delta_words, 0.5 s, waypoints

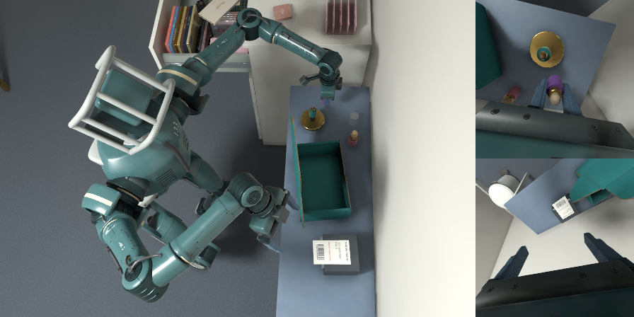R -10 1070 301, 40 90 -18, 40 0 92, 110. L 158 1342 854, 1 100 1, 15 -1 99, 28. Base. Camera 1456, -11 90 42, 99 13 0

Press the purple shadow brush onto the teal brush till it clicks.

R right 0 L left 51 up 26 near 25 ccw 3 close 28 B500500500
